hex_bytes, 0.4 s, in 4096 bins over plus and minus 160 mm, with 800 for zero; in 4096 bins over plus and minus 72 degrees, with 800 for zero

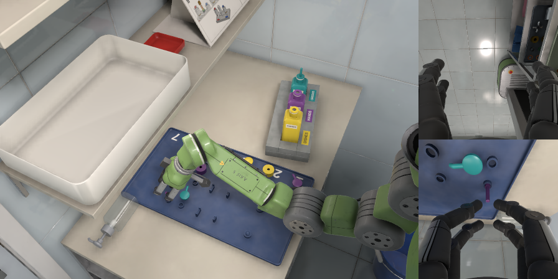R -193 949 615, -48 87 13, -27 0 -96, 16, tips 18 -16 147, 18 16 147, -18 16 146, -18 -16 146. L -260 990 108, 0 100 0, 51 0 86, 126, tips 18 74 147, 18 -74 147, -18 -74 147, -18 74 147. Base. Camera 1873, -5 77 64, 100 7 0

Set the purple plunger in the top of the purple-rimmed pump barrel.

7F97FB81C800800800DFA800800800800800800800800800800800800800800800800800800000800800800800800800800800800800800800800800800
